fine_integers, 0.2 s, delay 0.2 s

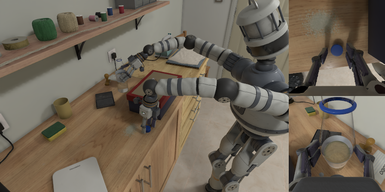R 655 -360 115, 82 22 -53, 25 -97 0, 91. L 547 27 27, 9 -8 -99, -70 -71 0, 50. Camera 620 670 652, -8 -82 -57, -99 14 -5
65506,-36033,11518,-26209,-3377,-14570,9073,54715,2682,2734,28594,-11784,1794,5012

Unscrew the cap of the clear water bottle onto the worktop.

61702,-37034,14003,-26211,-3379,-14574,9773,54418,3158,7156,28590,-11779,1796,5713
